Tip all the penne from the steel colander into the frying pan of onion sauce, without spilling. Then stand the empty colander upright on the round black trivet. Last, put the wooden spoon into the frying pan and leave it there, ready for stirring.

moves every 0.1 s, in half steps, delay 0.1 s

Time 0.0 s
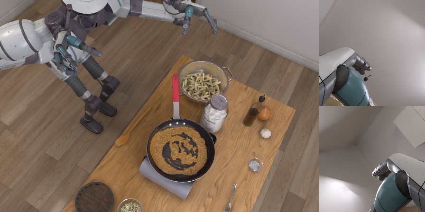C559 R443714423584514447456462419119t521486652i530630654m506630655e306750441 L556756506511526404401504490119t521513652i530370654m506370654e549837617

hold
L500502500503502500500t500497501i500503501m500504500
L501504501506502500500t500493501i500507501m500507500
L506510503511506497500t500490501i500510501m500510500
L510516504518510495500t500489500i500510500m500511500
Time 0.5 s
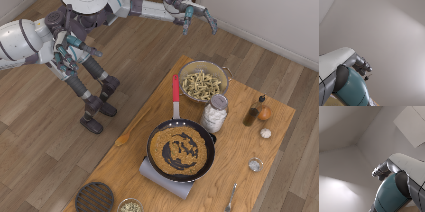C559 R443714423584514447456462419119t521486652i530630654m506630655e306750441 L556757506510529405400505491112t522508653i530376655m506375654e549836618

L516524507525514494500t500490500i500509500m500511500
L519532509532518492500t500490500i500510500m500511500
L522540509536524490500t500490500i500510500m500510500
L524544509541530489500t500489500i500510500m500511500
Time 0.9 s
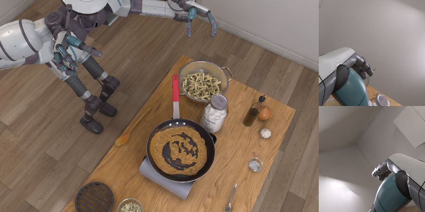C559 R443714423584514447456462419119t521486652i530630654m506630655e306750441 L559763507501547412401511504085t522495653i530389655m506389654e549833624

L527546512539534487500t500489500i500510500m500511500
L527548512536536488500t500489500i500511500m500511500
L527550512534538488500t500490500i500510500m500505500
L527552512529540486500t500498500i500504500m500505500
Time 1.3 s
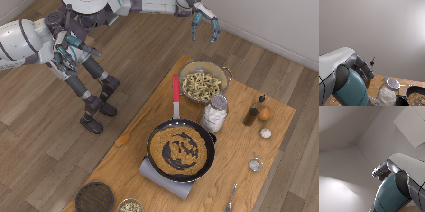C559 R443714423584514447456462419119t521486652i530630654m506630655e306750441 L563774510486570429406514532058t522482653i530403655m506403655e548830631

L527554515525542485500t500498500i500503500
L527556518521544484500t500500499i500503500m500501500
L527556518518546484500t500492499i500507499m500502499
L526558516512548484500t500498500i500500499m500501500
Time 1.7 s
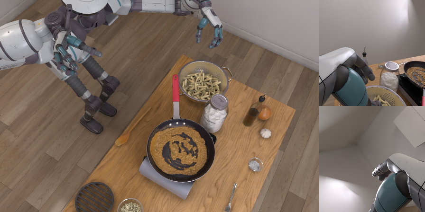C559 R443714423584514447456462419119t521486652i530630654m506630655e306750441 L568786514476582449423516562051t522479653i530408655m506406654e547831634

L526558519507550481500i500498500
L528562520502548480500
L526560522497548480500
L525562523492546479500
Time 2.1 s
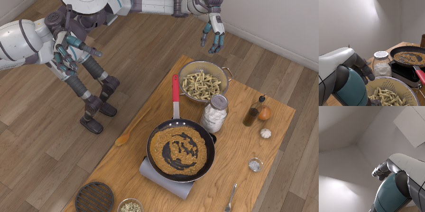C559 R443714423584514447456462419119t521486652i530630654m506630655e306750441 L574800520471588462456523587049t522476653i530407655m506407654e545839636

L525562526487546479500
L525562529482544478500
L524564530478540477500
L524564533475536474500
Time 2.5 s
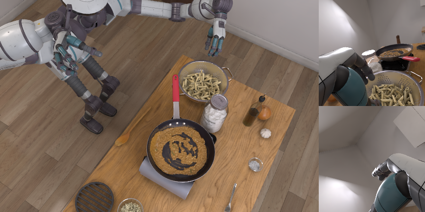C559 R443714423584514448456462419119t521486652i530630654m506630655e306750441 L578812524473588461486536592049t522477653i530407655m506407654e542847636

L522562532472532474500
L519556529472530474500
L518550525475524480500
L515540519480518484500
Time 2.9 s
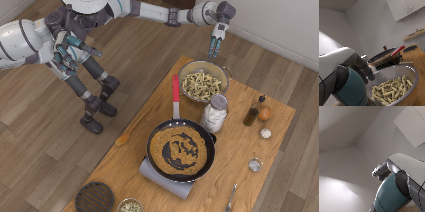C559 R443714423584514448456462419119t521486652i530630654m506630655e306750441 L583824530478583449514555583049t522477653i530407655m506407654e537859638

L510528512484512488500
L506516508491508492500e493510502
L503508506496504496500
L502502504
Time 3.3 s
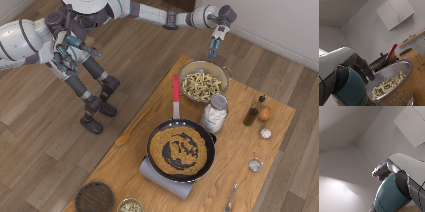C559 R443714423584514447456462419119t521486652i530630654m506630655e306750441 L585829533480579442525562575049t522477653i530407655m506407654e533865637

hold
L500500500
Li500501500
L499504499t500497500i500504500m500504500
L497512494t500496500i500505500m500505500
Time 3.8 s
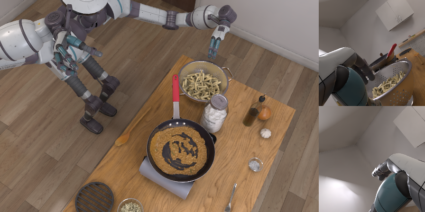C559 R443714423584514447456462419119t521486652i530630654m506630655e306750441 L585829533480579441525562575049t522476653i530408655m506407654e533865637

L495526490t500496500i500505500m500505500
L494540483t500496500i500505500m500505500
L492550479t500497500i500505500m500505500
L491556475t500496500i500506500m500505500
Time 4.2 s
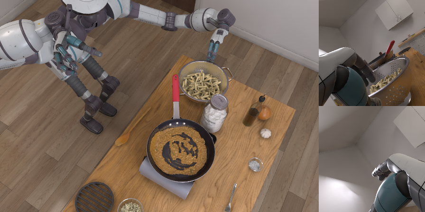C559 R443714423584514447456462419119t521486652i530630654m506630655e306750441 L584835531480579442525562575037t522472653i530414655m506414654e532868637

L489556476t500496500i500506500m500505500
L491554478t500496500i500506500m500505500
L494542483t500496500i500506500m500505500
L495530487t499496500i500506500m500505500
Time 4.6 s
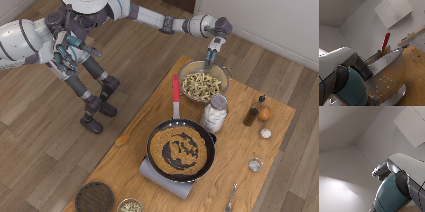C559 R443714423584514447456462419119t521486652i530630654m506630655e306750441 L582846526480579441525562575026t522467653i530422655m506420655e528874636

L497516494t499496500i500506500m500505500
Lt500496500i500506500m500505500
Lt500495500i500506500m500505500
L500500500t500495500i500506500m500505500
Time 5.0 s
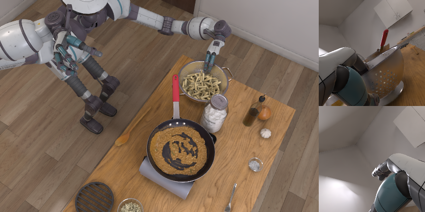C559 R443714423584514447456462419119t521486652i530630654m506630655e306750441 L581849525480579441525562574015t521463653i530429655m506426655e527876635

Lt500495500i500501499m500505500
Lt500495500m500505500
L501502501t500495500m500505500
Li500501500m500498499
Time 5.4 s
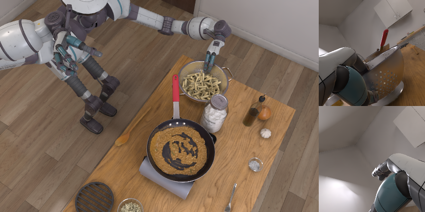C559 R443714423584514447456462419119t521486652i530630654m506630655e306750441 L581849524480579442525562575005t522456653i530430654m506431655e527876635

Lt505472489i500512495
Lt506468486m501510494
Lt506469485i500516493m501516492
Lt506469484m501515491
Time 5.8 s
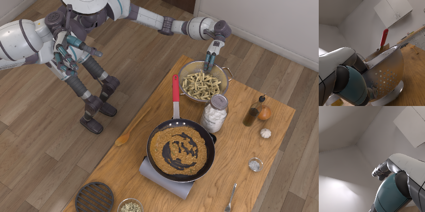C559 R443714423584514447456462419119t521486652i530630654m506630655e306750441 L582850525480579442525562575000t523449652i530432654m507430654e527876635

Li499516493m500515492
L500496500500500500500
L500498500
hold
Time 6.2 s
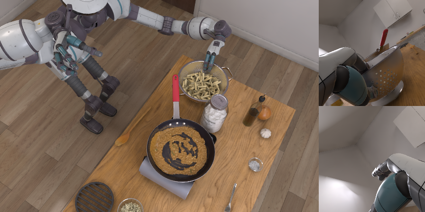C559 R443714423584514447456462419119t521486652i530630654m506630655e306750441 L581849525480579442526561575000t524449651i532432654m506431654e527876635

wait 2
Rt500502501i500498501m500498500 L500496500
Rt500505501i500494501m500494500 L501494501497498500500
Rt500508501i500492501m500491500 L504490504496496502500
Rt500510501i500491500m500490500 L506486508493494502500
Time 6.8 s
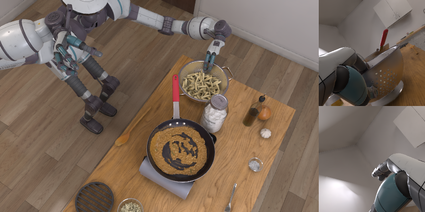C559 R443714423584514447456462419115t521490653i530625655m506626654e306750441 L582849525481579441525562575000t524449651i532432654m506431654e527876635

Rt500511500i500491500m500489500 L509478514492492503500
Rt500511500i500490500m500489500 L513472518489490503500
R499498501500498500500t500511500i500490500m500489500 L519466523487490502500
R500500500500494503500t500510500i500489500m500489500 L521460528486492503500
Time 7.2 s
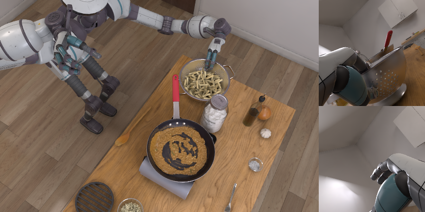C559 R443714423584514447456462419091t522503653i530614655m506614654e306750441 L584846527483577438521564574000t523450652i532433653m506431654e526876637

R503500497499488504500t500511500i500489500m500489500 L525456532486492503500
R504500496500484506500t500510500i500489500m500489500 L528452532486492503500
R507500493500478508500t500509500i500495500m500495500 L526444527489494503500e510484507
R508500494499472510500t500502500i500495500m500495500 L523432525489498503500e517476502
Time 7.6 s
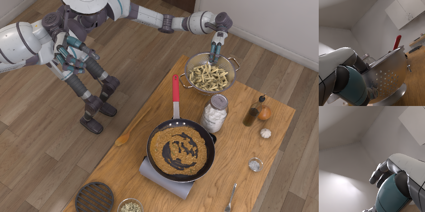C559 R444715423588517455465460415061t522517653i530598655m506598655e305758436 L590837533486573433515569571000t523450652i532433653m506431654e528873639

R511502491496466510500t500502500 L516420518489500503500
R511504488493464510500t500498500i500499500m500499500 L512408511
R512506487490464510500t500506499i500496499m500498499 L507398504
R512506487489464509500t500501500i500499500m500499500 L504392501493502502500
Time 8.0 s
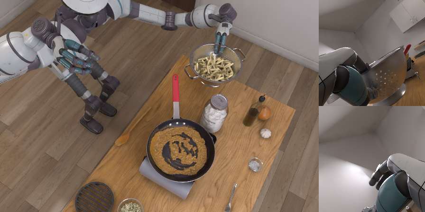C559 R447715422594523474486456411056t522519653i530595655m506595655e306773428 L593823536485571431514571569000t523450652i532433653m506431654e532867639

R514508488486464506500t500501500i500499500 L500390500492504500500
R517510485483464506500t499500500i500501500 L498390496492504500500
R518512484483466506500t500501500 L494402486493504502500
R516512483482466505500 L485416475493504502500
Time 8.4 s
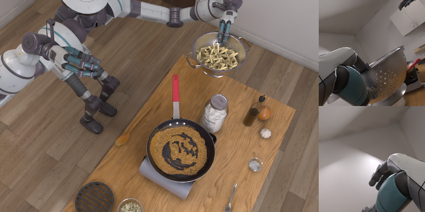C559 R451717421596528496511448416053t521521653i530594655m506595654e318797415 L594801536484571431516571569000t523450652i532433653m506432654e540855634

R515514484477468504500 L473432461493506502500e517472467
R516516483477468504500 L462446447493506502500
R515518481476470502500 L451462432493508502500
R515520481476470502500 L444474422493508502500
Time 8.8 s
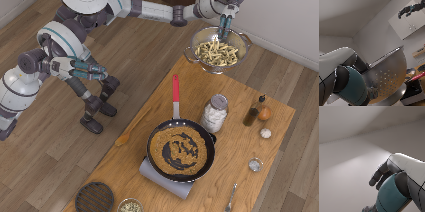C559 R455720418594533514532437429052t521522653i530594654m506595654e332815408 L589787528481571432519571568000t523450652i532433653m506432654e544847627

R518522481473472502500 L441482417493508502500
R519522480473472502500 L439484416493508502500
R518524478473472502500 L439484416492510503500
R518526478473472502500 L438484414492510503500
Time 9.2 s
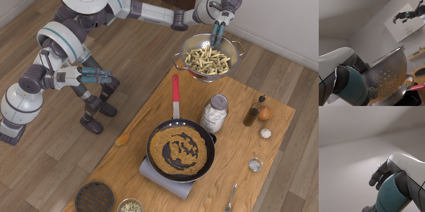C559 R459725415589538526547427450052t521522653i530594654m506595654e340823406 L577784511478571433523570567000t523450652i532433653m506432654e546846616

R519528477472474501500 L439486413493508502500e498504443
R522530477472474501500 L438488414493508502500
R522532477472474501500 L439492416493508504500
R520534475472474501500 L439498416493508504500
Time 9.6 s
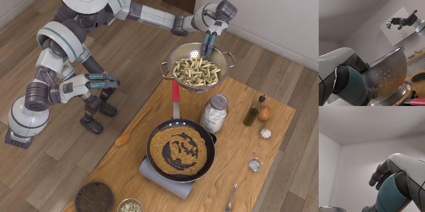C559 R462731410582546535555420476052t521522653i530594654m506595654e352829404 L564782493473571435528570565000t523450652i532433653m506432654e546845604

R520538472472474504500 L438502414493508502500
R523540472472474504500 L438506414493508502500
R523542472472472504500 L437508416493508504500
R525546471475472504500 L438508417493508504500
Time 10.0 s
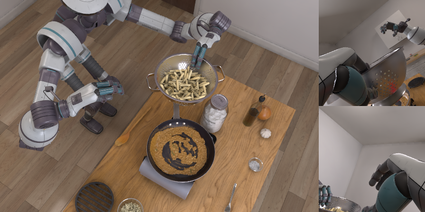C559 R467740405574554540558419503052t521522653i530594654m506595654e366832402 L551783475469571436531571564000t523450652i532433653m506432654e545846590

R526554467476472505500 L439508416493508502500e483510440
R529558464478472506500 L439508416493506502500
R529560464482472505500 L442508421493506504500
R526558467486474503500 L448506429493506504500
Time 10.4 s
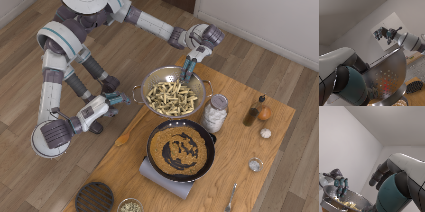C559 R473753397562565545556424532052t521522653i530594654m506594654e383831401 L537786454465571438535571562000t523450652i532433653m506432654e541846574

R523554470489480503500 L456504442494506503500
R518542475492484503500 L465502456e492498476
R511530486496490502500 L475500471492502503500e501494496
R507518493497494500500 L485498486e504496504
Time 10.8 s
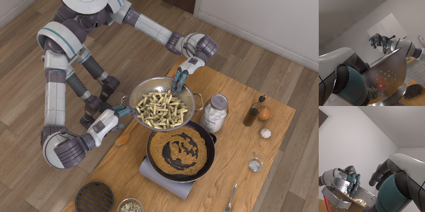C559 R477763391555568548552427544052t521522653i530594654m506594654e389831402 L529788443463571440537570561000t523450652i532433653m506432654e539845568

L493496496493500504500
L497494500
L500494503493500504500
hold
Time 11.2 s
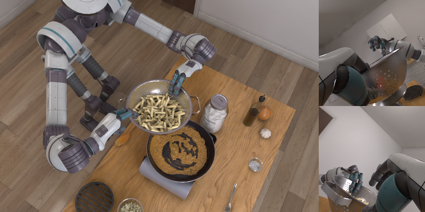C559 R478765390554569549550427547052t521522653i530594654m506595654e391832402 L527788441463570440537571560000t523450652i532433653m506432654e540843568

L500496503492500506500
R500500500
hold
hold
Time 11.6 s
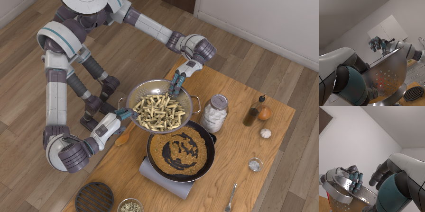C559 R478765390554569549551427547052t521522653i530594654m506595654e391831402 L527788441462569438536572559000t523451652i532433653m506432654e539844568

hold
hold
hold
hold
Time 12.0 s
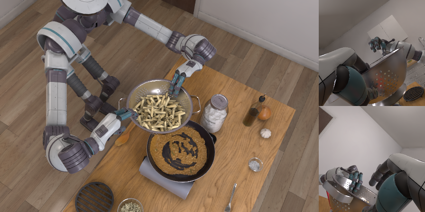C559 R478765390554569549551427546052t521522653i530594654m506595654e391832402 L527788441462569439536572559000t523450652i532433653m506432654e539844568

hold
R507494501496498502500t500503500i500497500m500497500
R516494501493496502500t500505500i500496500m500495500
R526502502490494502500i500496500m500495500 L500494503
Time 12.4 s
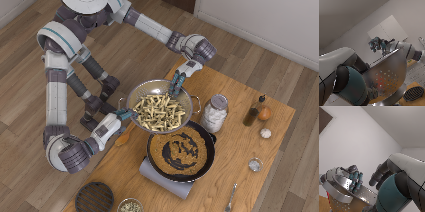C559 R478765390553569549551428547051t521522653i530594654m506594654e392831402 L527788441462569439536572559000t523450652i532433653m506432654e539844568

R531516505492496500500t500504500i500496500m500495500
R527536509494498500500t500504500i500496500m500495500
R520552514t500504500i500496500m500495500
R516560515t500504500i500496500m500495500
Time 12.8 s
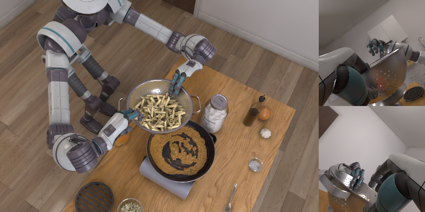C559 R484768391551572546550431553040t522528653i530588654m506587654e396830402 L527788441462569439536572559000t523451652i532433653m506432654e539844568

R516556515t500504500i500496500m500495500
R513542512t500504500i500496500m500495500
R509526508t500504500i500496500m500495500
R502512504t500504500i500496500m500495500e492506500
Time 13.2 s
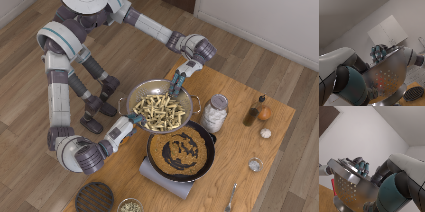C559 R488780394551572546550431553028t522533653i530583654m506580655e394839404 L527788441462569439536572559000t523451652i532433653m506432654e539844568

Rt500504500i500496500m500495500
Rt500505500i500496500m500495500
Rt499505500i500496500m500495500
Rt499505500i500496500m500500499
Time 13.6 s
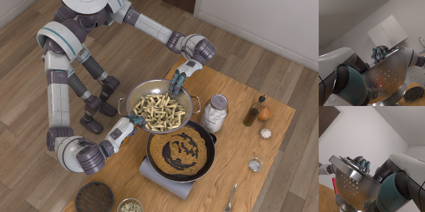C559 R488781394551572546549431553019t522537653i530578654m506575655e393839404 L527788441462569439537572559000t523451652i532433653m506432654e539844568

Rt500505500i500495500m500501499
Rt500505500i500501500
Rt500505500i500501500
Rt500502500m500498501
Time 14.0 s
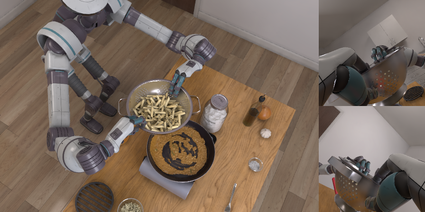C559 R488782394551572546550431553011t522543653i530575655m506575654e393839404 L527788441462569439537572559000t523451652i532433653m506432654e539844568

Rt505526490i500501500m501484492
Rt507532486i500491499
Rt506531485i500483494m501484492
R500498500500500500500t506531484m500484492
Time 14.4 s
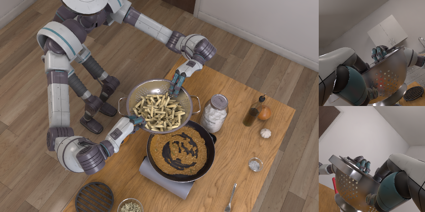C559 R488782394551572546550431553004t523551652i530577655m507573654e393839404 L527788441462569439537572559000t523451652i532433653m506432654e539844568

Rt505531484i500485494
Ri500489496
hold
hold
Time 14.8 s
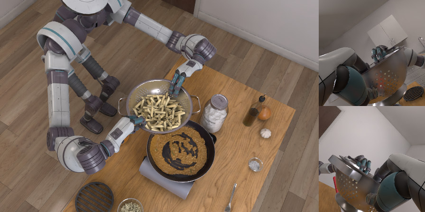C559 R488782394550574545550432554001t523551651i530573653m506573654e393839404 L527788441462569439537572559000t523450652i532433653m506431654e539844568

hold
R500500500506500500500 L500498500496502507500
R501504496509500503500 L501500499500502511500
R505510491513502510500 L504504496506500517500
R508514488519502515500 L507506493511500521500
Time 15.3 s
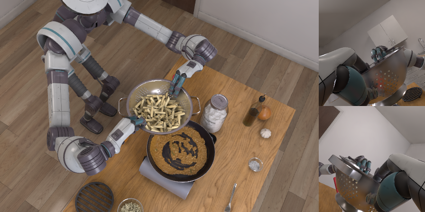C559 R488783393548574548552432552001t523551651i531573653m506573654e394839404 L527789441459570441535571561000t523450652i532433653m506432654e539844568

R511518486525502520500 L510508490516502526500
R514522483528502523500 L512510487519502529500
R514522480529502525500 L512512484519500532500
R514522480529502525500 L512512484519500532500
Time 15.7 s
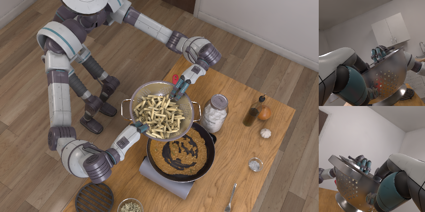C559 R490787391536572559564435541001t523551651i531573653m506573654e396837404 L528792438448571453524565572000t523450652i532433653m506432654e539841565

R514522480528502523500 L511510486521500530500
R515520481528504523500 L512508484521500530500
R514520483529504525500 L515508484521500530500
R515522481529504525500 L515508484521498530500
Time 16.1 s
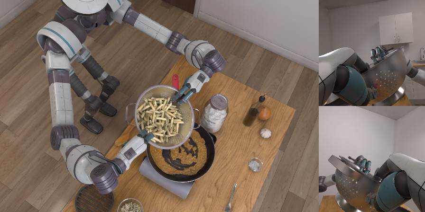C559 R493791387523565572576441528001t523551651i531573653m506573654e399836404 L530794435433567467513554583000t522450651i532433653m506432654e539837561

R516520480526504525500 L516508483521498530500e501476484
R518516478526504525500 L519506480521498530500e501474482
R521510478526504525500 L523500478521498530500e495474470
R523510475528504526500 L525502477519496532500e492480468
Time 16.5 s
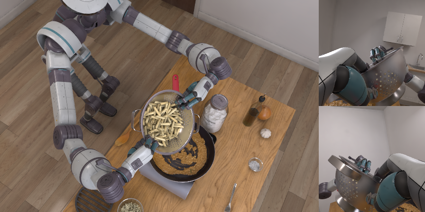C559 R496795383512554584587453518001t523551651i531573653m506573654e403834405 L533796432421558480506539592000t522450651i532433653m506432654e538831556

R527500474525504526500 L529494475519496532500e490472466
R529500475525504526500 L532496475521496530500e489468462
R529498475525504526500 L533492474521496530500e485462458
R529498475523504528500 L532492475521494530500e482462458
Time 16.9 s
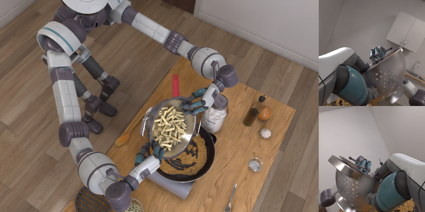C559 R502795378502536593595471510001t523551651i531573653m506573654e414826406 L540795426409541491500521598000t522450651i532433653m506432654e534820545

R523498478522504526500 L525492479519494529500e483468465
R518500484519504523500 L519494485518494525500e488474472
R510500490519504521500 L512498490518496522500e492484485
R505498494518504519500 L508494494516496521500
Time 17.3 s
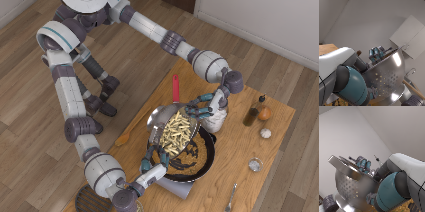C559 R506795374496523597599486507002t523551651i531573653m506573654e420818407 L543794423404527496497507600000t522450651i532433653m506432654e530813539

R500500497515504519500 L503498497515494519500
R499496499513504515500 L501494499513494518500
R499498501512504514500 L501496501510496515500
R500498500510504512500 L503494500509496514500
